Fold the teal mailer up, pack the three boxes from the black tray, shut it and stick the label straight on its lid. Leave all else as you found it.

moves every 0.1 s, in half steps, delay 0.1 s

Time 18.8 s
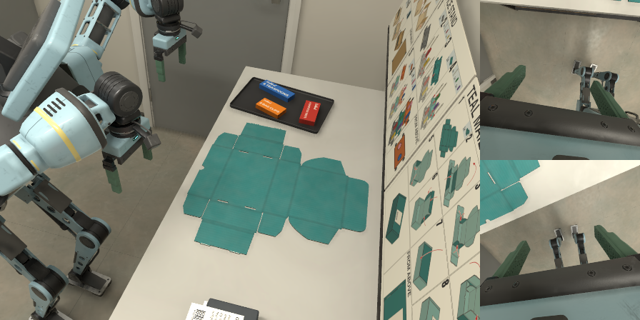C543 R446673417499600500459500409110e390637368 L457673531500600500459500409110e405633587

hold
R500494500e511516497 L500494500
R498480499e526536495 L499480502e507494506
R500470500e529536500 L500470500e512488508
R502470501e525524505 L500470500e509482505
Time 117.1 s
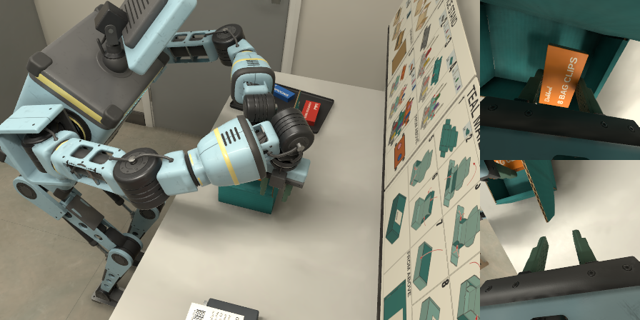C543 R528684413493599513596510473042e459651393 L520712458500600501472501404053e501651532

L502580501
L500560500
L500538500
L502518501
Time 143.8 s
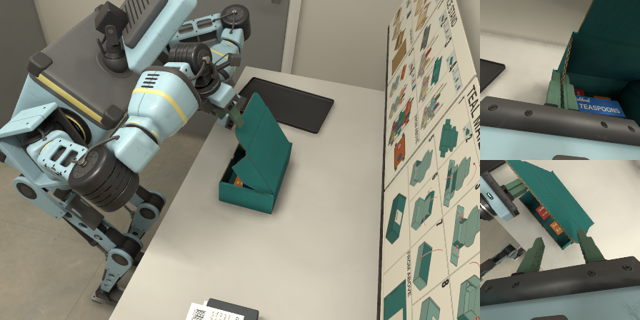C543 R506661458536590523577484438063e450640387 L529695495592522468466504406002e504654579

R572480532488446511521e555490581
R579502515491460508500e545496572
R582526497495478503500
R550532494498492499500
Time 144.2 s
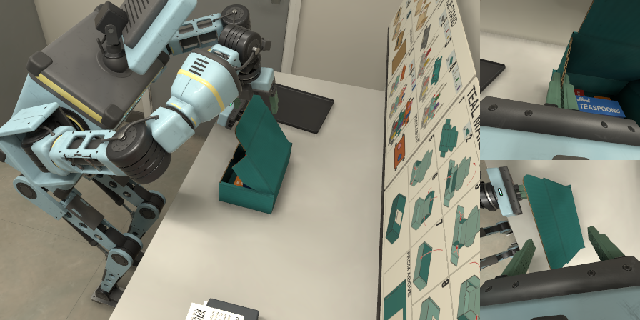C543 R522659463520594527595489470090e460641402 L528695495592522468466504406002e504654579

R506524500
R482520503499500498500
R480522503
R484524504
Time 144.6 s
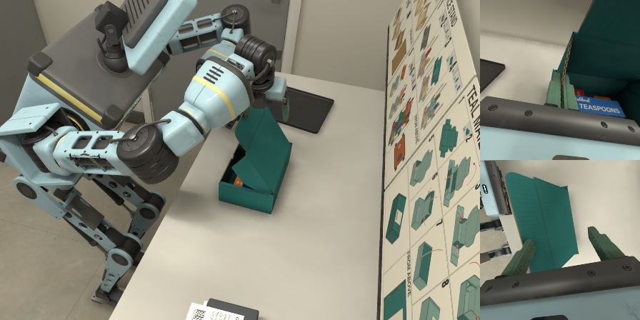C543 R524665463520594526595488473090e460643400 L528695495592522468466504406002e504654579

R487528502
R487542502
R489556503
R501562498e499524483
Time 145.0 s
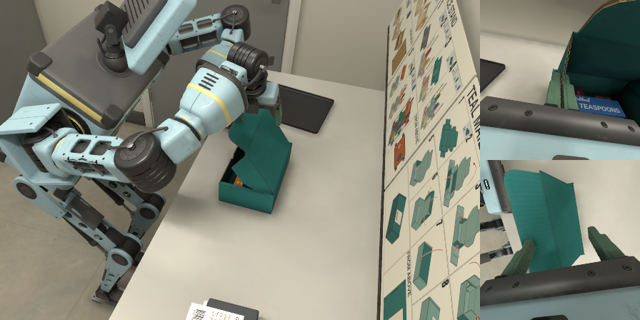C543 R520671464519594527595488472090e460647397 L528695495592522468466504406002e505654579

R514562496
R530558490
R539550489
R523532492
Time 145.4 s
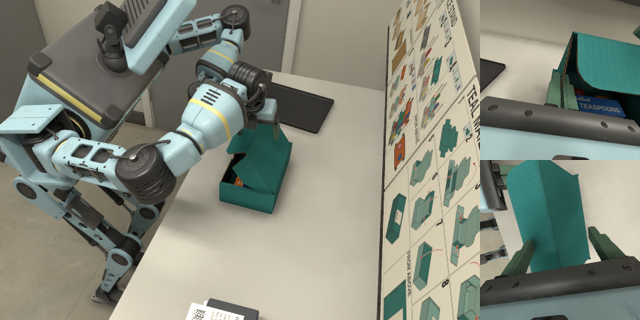C543 R521681464519594527596489473091e461651395 L529695495592522468467504406002e505654579

R501514498499502498483
R489510503
R487508502499500498470
R489504503
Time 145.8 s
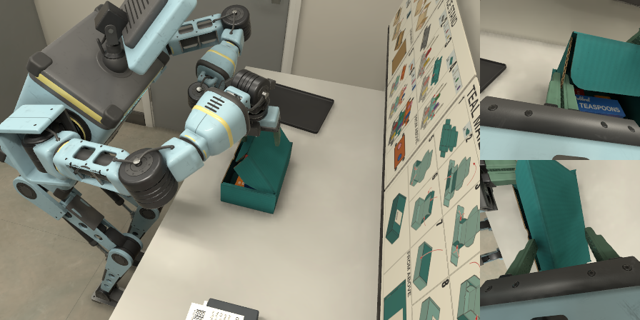C543 R522685463519595526595489472067e461654394 L529695495592522469467504406002e505654578

R489502503501500498482
R491504502
hold
R502502499498502499497
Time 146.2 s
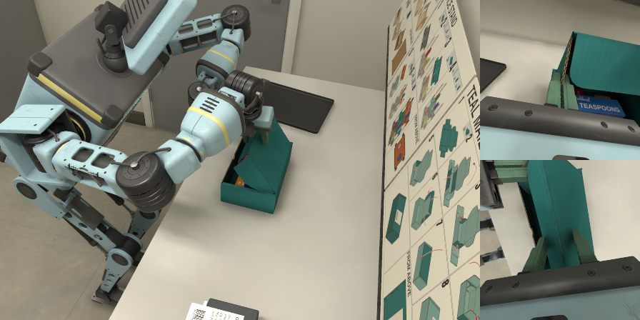C543 R519686464520594527595488473043e460654393 L529695495592522469467504406002e505654579

hold
R501502498500500500500
hold
hold
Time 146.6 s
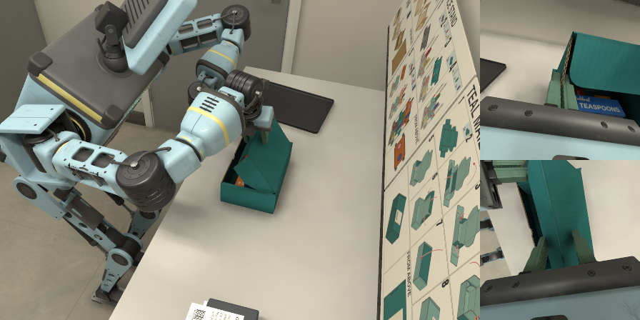C543 R520686464520594527595488472041e460654393 L529695495592522469467504406002e505654579

R500500500 L500500500500500500500
hold
hold
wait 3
R501502498 L500502500501502502500
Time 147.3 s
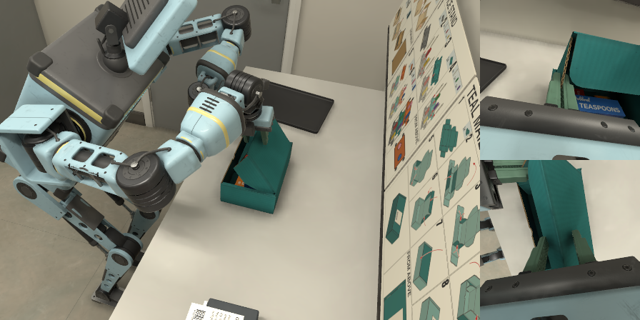C543 R520686464520594527595488472041e460654393 L529695495592522469467504406002e505654578

L500504500501504504500
hold
L500504500501502504500
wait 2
L500504500501502504520
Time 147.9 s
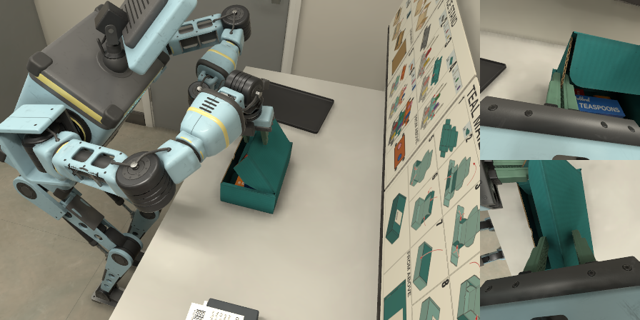C543 R520686464520594527595488472041e460654393 L529695495592523468467504406002e505654579

hold
hold
hold
L493504504502500507500
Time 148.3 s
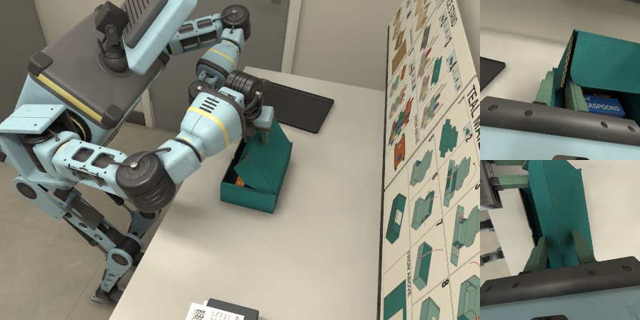C543 R520686464520594527595488472041e460654393 L529696495592524468466504406022e504654580

L479514508507500519500
L473516515510500528500e490484512
L475512520510498530500e488478519
L484506526510496530503e485482529
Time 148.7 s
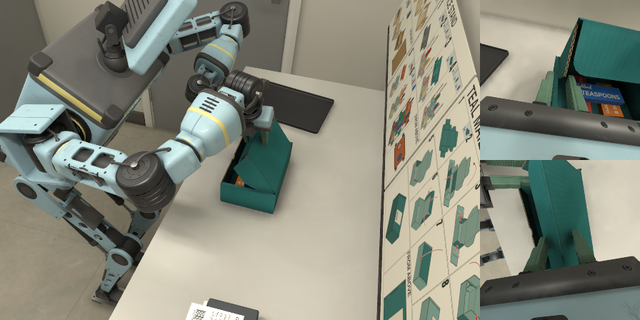C543 R520686464520594527595488472041e460654393 L524698498586542471466503406022e503651583

L494500534510496530500e479478544
R496510501498500493500 L503492538508496529505
R486520504494502479500 L506488542505496531500
R480530504490502470500 L506488543505494531503
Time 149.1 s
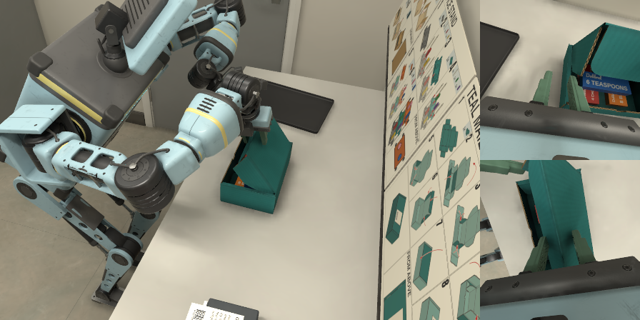C543 R518687464527593525594480472041e458654391 L524697506575562476469501405027e497648594

R479532506489500466500 L506486543508494529500
R480534504489500466500 L505490531506496523500
R482536505491500468500 L504496514503498511500
R484536504491500468500e491508487
